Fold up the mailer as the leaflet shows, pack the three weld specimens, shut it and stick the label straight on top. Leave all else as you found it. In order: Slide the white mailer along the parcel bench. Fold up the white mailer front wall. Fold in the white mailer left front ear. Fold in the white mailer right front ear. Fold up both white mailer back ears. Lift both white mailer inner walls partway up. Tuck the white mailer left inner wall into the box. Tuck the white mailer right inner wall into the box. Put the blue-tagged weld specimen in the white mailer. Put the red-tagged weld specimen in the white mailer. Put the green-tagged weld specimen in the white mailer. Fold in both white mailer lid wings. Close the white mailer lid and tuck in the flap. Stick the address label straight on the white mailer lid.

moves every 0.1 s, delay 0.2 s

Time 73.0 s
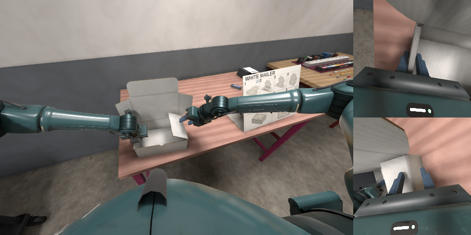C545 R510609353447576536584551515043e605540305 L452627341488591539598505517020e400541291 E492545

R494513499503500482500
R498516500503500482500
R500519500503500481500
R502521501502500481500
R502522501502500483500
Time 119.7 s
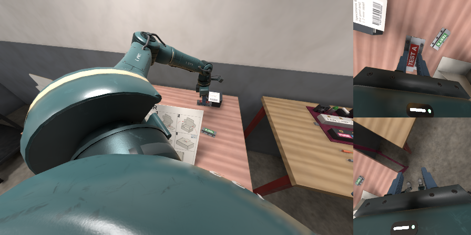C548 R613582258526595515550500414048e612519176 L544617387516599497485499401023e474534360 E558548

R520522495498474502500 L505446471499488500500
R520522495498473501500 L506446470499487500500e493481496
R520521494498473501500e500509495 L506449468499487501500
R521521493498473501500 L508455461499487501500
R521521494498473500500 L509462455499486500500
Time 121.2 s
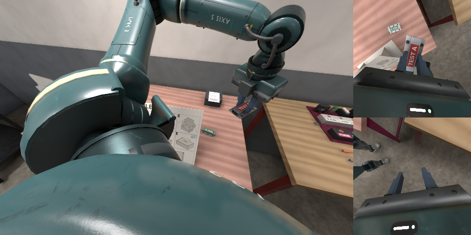C548 R645615249494599516594500535048e614540177 L556567321512599508553500415023e485504352 E558548

hold
hold
hold
R500500500 L501499500
hold
hold
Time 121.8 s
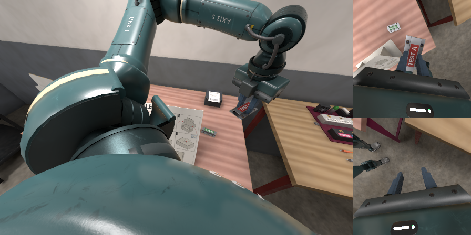C548 R645615249495599516594499535048e614540176 L557568321512599507554500416023e485504352 E558548

hold
hold
B499503506
B498507517
B496512529
B495517540
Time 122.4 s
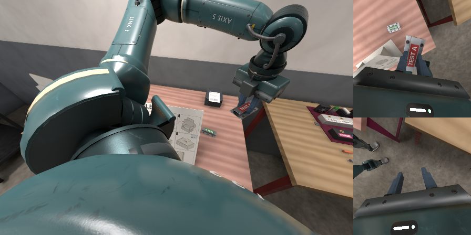C548 R645615249495599516594499535048e614540177 L557567320512599507554500416023e484504352 E558548

B493522551
B492525559
L499500501 B491528566
B490530571
B489531574
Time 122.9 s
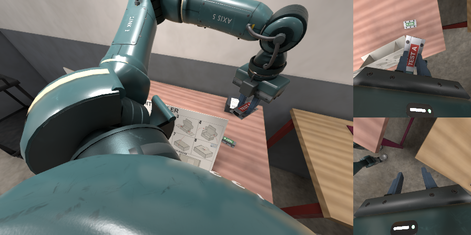C548 R645615249494599516594500535048e614540176 L557567321512599507554500416023e485504352 E558548

B489531575
B489531575
B490530573
B491528568
B492526562
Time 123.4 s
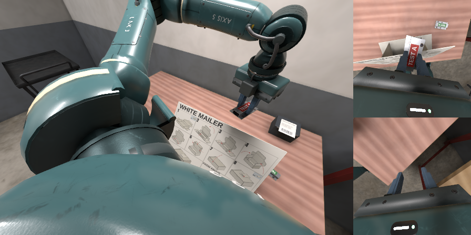C548 R645615249494599516594500535048e614540176 L557568321512599507554500416023e485504352 E558548

B492523554
B494519545
B496514534
B497509523
B499504511
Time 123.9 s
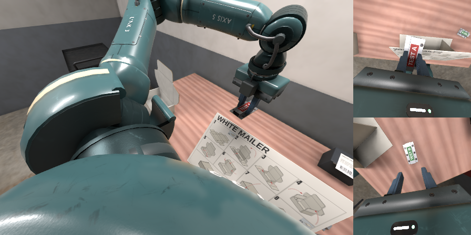C548 R645615249494599516594500535048e614540178 L557568321512599507554499416023e483504352 E558548

hold
hold
hold
hold
hold
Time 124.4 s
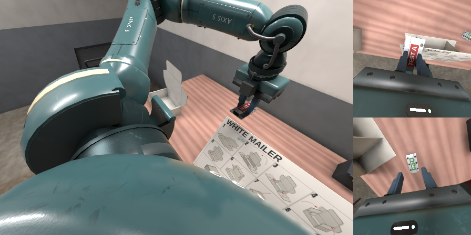C548 R645615249495599516594499535048e614540176 L557567321512599507554500416023e485504352 E558548

E490500
E466499
E433499
E401498
E376498
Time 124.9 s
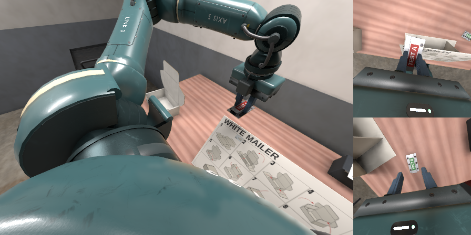C548 R645615252494599516593499537048e615540179 L555567322512599508556500417023e482504352 E557548

E362498
E361498
E374498
E398498
E433499
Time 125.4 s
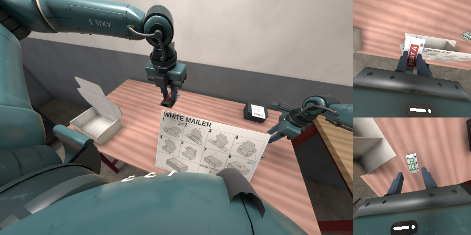C548 R601615336486599509550499587048e623540260 L487568335505599514595500469023e412505314 E519547

hold
hold
hold
hold
hold
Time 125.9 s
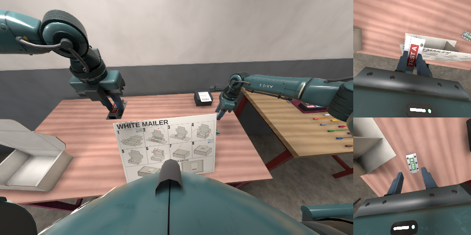C547 R557615364483599503515499599048e605540301 L451568322500599514600500506023e388505275 E497547

hold
R500503500
R501520499
R501540499
R502552499
R501555498
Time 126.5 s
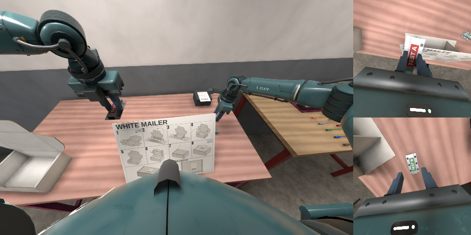C547 R556621364483599503515500599048e604542302 L450568322499599514600500506023e388505275 E497547

R501549498
R501539499
R501527500
R501517500501500499460
R500508500501500499460
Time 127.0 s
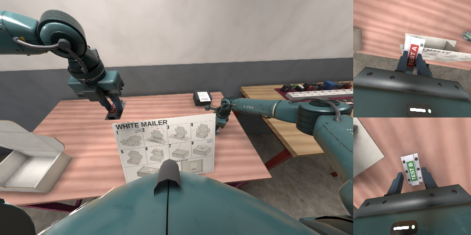C547 R557646364483599503515500599048e597556304 L450568322499599514600500506023e388505275 E497547

R500503500500500500460
R500500500500500500465
hold
hold
R500497500
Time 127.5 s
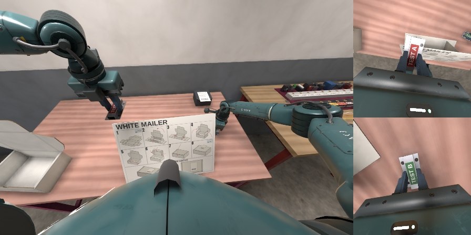C547 R557650364484599503515499599023e596559304 L450568322499599514600500506023e388505275 E497547

R500485500
R500472500
R500465500
R500467500
R500480500
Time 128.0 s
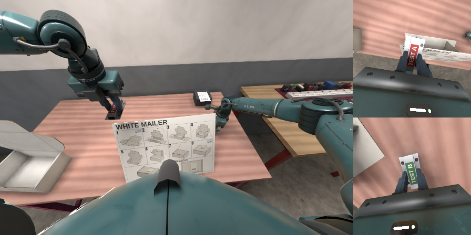C547 R557642364484599504515499599023e598555303 L450568322499599514600500506023e388505275 E497547

hold
R500499500
Re500497500
hold
hold
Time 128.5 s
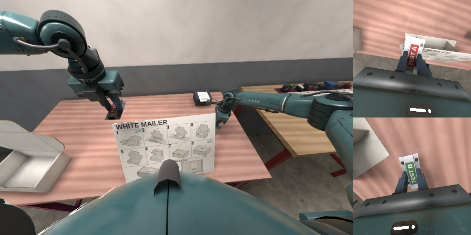C547 R557635364484599503515499599023e601551303 L450568322499599514600500506023e388505275 E497547

hold
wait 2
R501500499
hold
R500500500
hold
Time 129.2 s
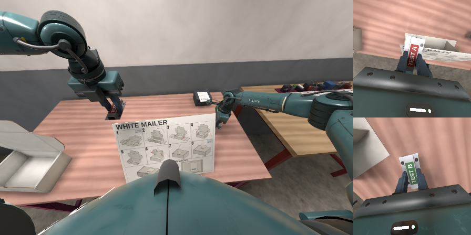C547 R557635364484599503515499599023e601550303 L450568322499599514600500506023e388505275 E497547

hold
R500481497500510500500
R500462494500521500500
R500451493500526500500
R499448492500529501500e517470490
R499446492500530501500
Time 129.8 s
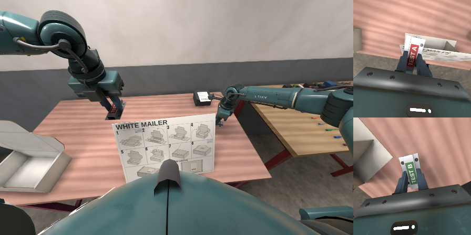C547 R557627362485599506530499595023e605546301 L450568322499599514600500506023e388505275 E497547

R500446491499530500500
R500445491499530500500
R498446489499530500500
R495450483500529500500
R491454475500528500500
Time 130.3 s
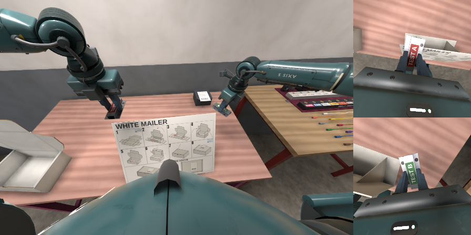C547 R557594357490599514580500560023e612530295 L450567322499599514600500506023e388504275 E497547

R487460467500526500500e504479491
R483467463499522500500e502480493
R482474463499519500500e500483495
R484479467499516500500e498487497
R491488480499509500500e499492498
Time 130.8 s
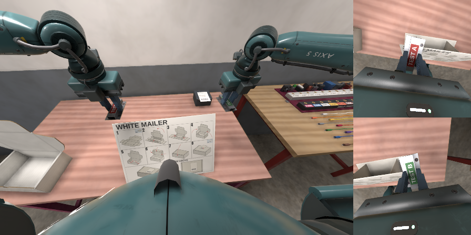C547 R550573340497599517599500517023e615519290 L450568322499599514600500506023e388505275 E497547

hold
hold
hold
hold
hold
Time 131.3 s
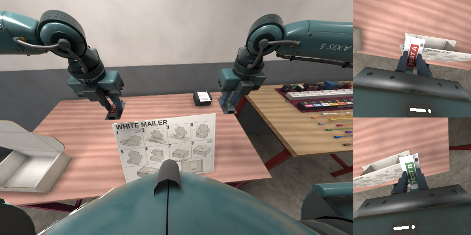C547 R547569333499599516600500506023e614515289 L450568322499599514600500506023e388505275 E497547

B499502500
B499505499
B498508499
B498509500
B497511500
B497512499
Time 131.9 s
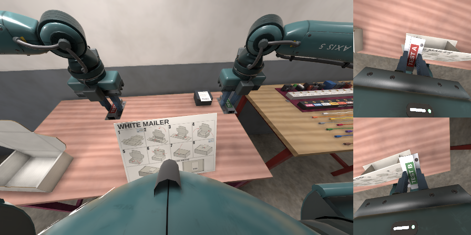C547 R547569333499599516600500506023e615516289 L450568322499599514600500506023e388505275 E497547

B496514499
B496516499
B495518499
B495520499
B495522498
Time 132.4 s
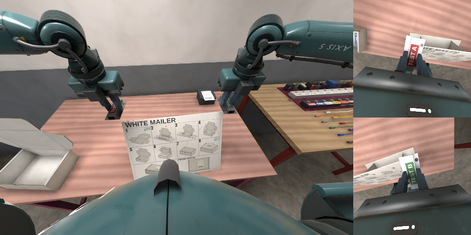C547 R547569333499599516600500506023e615516289 L450568322499599514600500506023e389505275 E497547

B494524498
B493525498
B493526499
B493527499
B493529498
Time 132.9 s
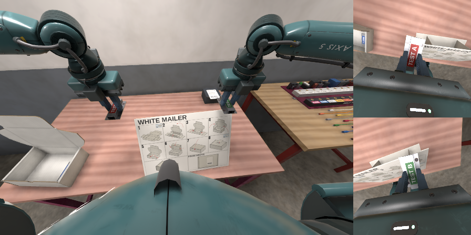C547 R547569333499599516600500506023e616516289 L450568322499599514600500506023e389505275 E497547

B493531498
B492532498
B491533498
B491534498
B491535498
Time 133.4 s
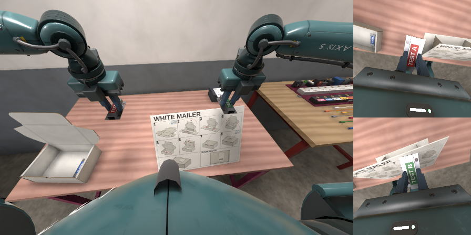C547 R547569333499599516600500506023e614516289 L450568322499599514600500506023e388505275 E497547

B491536498
B491536497
B491537497
B490538498
B490539498
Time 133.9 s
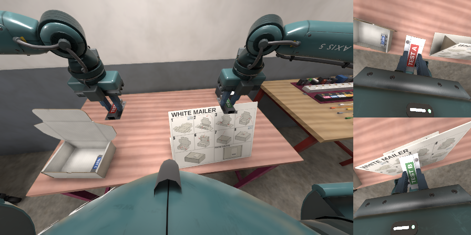C547 R547569333499599516600500506023e615516289 L450568322499599514600500506023e388505275 E497547

B490540497
B490540497
B490539498
B490540498
B490540498
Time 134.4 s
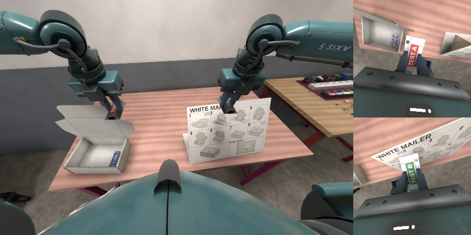C547 R547569333499599516600500506023e617516290 L450568322499599514600500506023e390505275 E497547

B490540497
B490540497
B490540497
B489539498
B490538498
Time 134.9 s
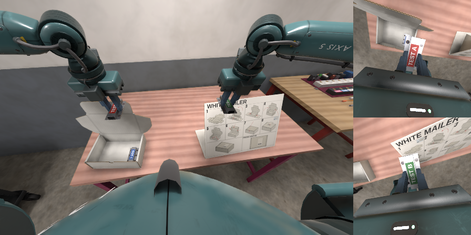C547 R547569333499599516600500506023e617516290 L450568322499599514600500506023e390505275 E497547

B490538498
B490538497
B491537497
B491536498
B491536498
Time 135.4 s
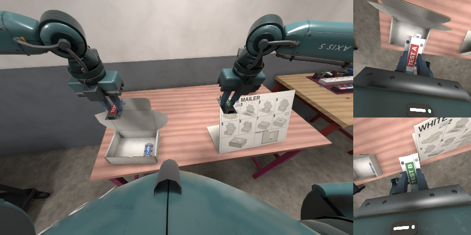C547 R547569333499599516600500506023e616516290 L450568322499599514600500506023e390505275 E497547

B491535498
B492533498
B492532498
B492531498
B492530498
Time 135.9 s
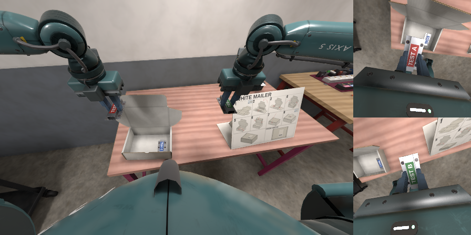C547 R547569333499599516600500506023e616516290 L450568322500599514600500506023e390505275 E497547

B493528498
B493526499
B493525499
B494524498
B495522498
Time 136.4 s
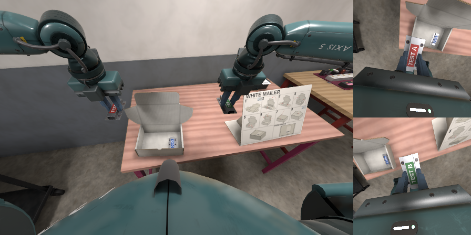C547 R547569333499599516600500506023e616516289 L450568322499599514600500506023e389505275 E497547

B495520499
B495519499
B495517499
B496515499
B497513499
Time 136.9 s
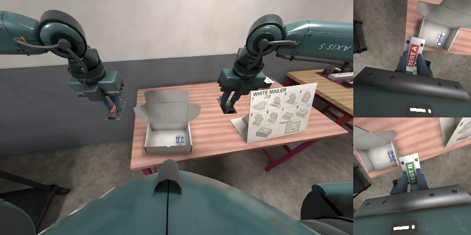C547 R547569333499599516600500506023e615516289 L450568322499599514600500506023e389505275 E497547

B497511499
B498510500
B498508500
B499505500
B499503499
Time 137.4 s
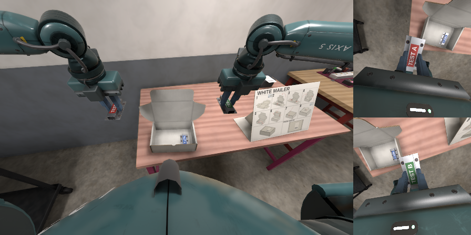C547 R547569333499599516600500506023e615516289 L450568322499599514600500506023e388505275 E497547

hold
hold
hold
hold
R500503500e500503500 L500503500e500503500
R500509500e500510500 L500510500e500510500
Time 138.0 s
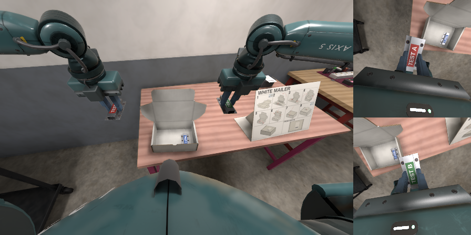C547 R547569333499599516600500506023e614516289 L450568322499599514600500506023e388505275 E497547

R500517500e500517500 L500517500e500517500
R500523500e500521500 L500523500e500521500
R500526500e500523500 L500526500e500523501
R500524500e500523500 L500523499e500523501
R500521500e500522500 L500520499e500521500
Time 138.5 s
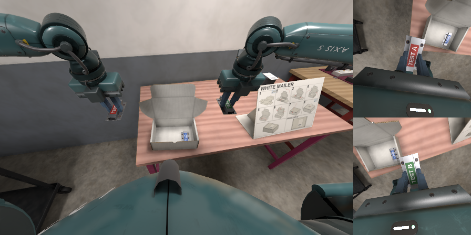C547 R547570333499599516600500506023e614515289 L450569322499599514600500506023e388504275 E497547

R500520499e500521500 L500520500e500521500
R500519499e500520500 L500520500e500520500
R500518500e500519500 L500518500e500519500
R500514500e500517499 L500514500e500517499
R500507500e500511499 Le500511498
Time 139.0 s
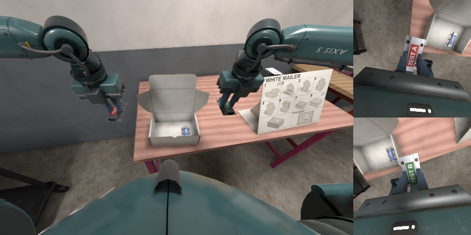C547 R547570333499599516600500506023e615516289 L450570322499599514600500506023e388505275 E497547

hold
R500499500
L500501500
hold
R499501500
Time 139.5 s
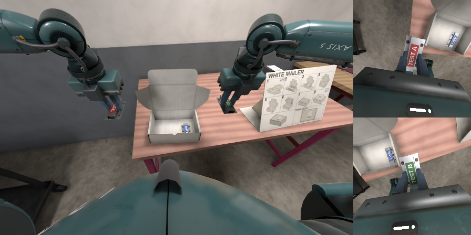C547 R547569333499599516600500506023e614516289 L450567322499599514600500506023e388505275 E497547

R487508503
R471518507
R459526510
R454529511
R453530511
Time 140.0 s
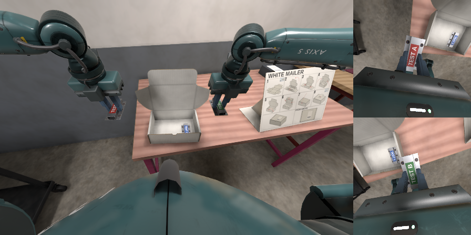C547 R539574335499599516600500506023e610516294 L450568322499599514600500506023e388505275 E497547

R452531511e456509527
R452531511e454511524
R452530512501501501500e455514520
R457534511
R463540509
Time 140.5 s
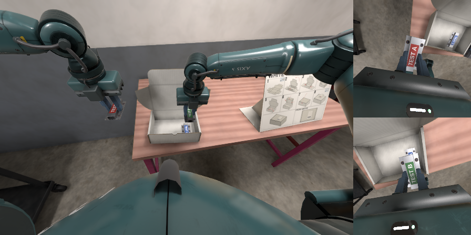C547 R512591341499599515600500506023e586521310 L450568322499599514600500506023e388505275 E497547

R476547506
R490552503
R498546501
R501535500
R501524500
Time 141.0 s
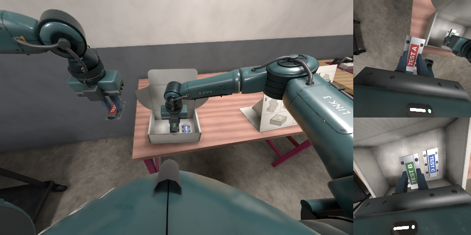C547 R498616345498599516600501505023e568534316 L450568322499599514600500506023e388505275 E497547

R501517500500500500519
R500510500
hold
hold
hold
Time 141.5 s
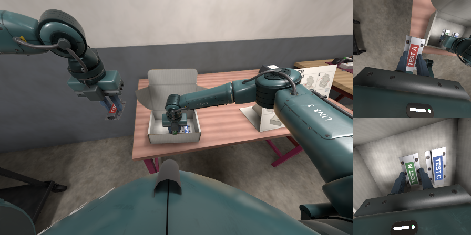C547 R498626345498599516600501505041e566542316 L450568322499599514600500506023e388505275 E497547

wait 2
R501480500
R500460500e507474500 Le500499500
R500448500e507468499
R502449500500497500460 L502502501
R512467499504481501460 L514514508
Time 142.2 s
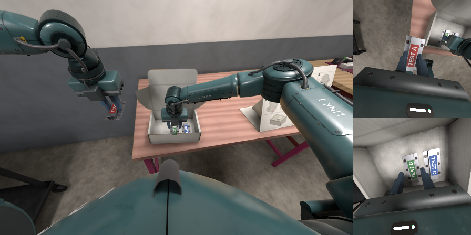C547 R498615345498599516600501505042e567537316 L450568322499599514600500506023e388505275 E497547

R522489497508465502462 L528526517
R526499496509459504500 L537534522
R526499495508458505500 L540538524
R525499493508458506500e549503479 L540540524
R524499493507459507500 L540540524
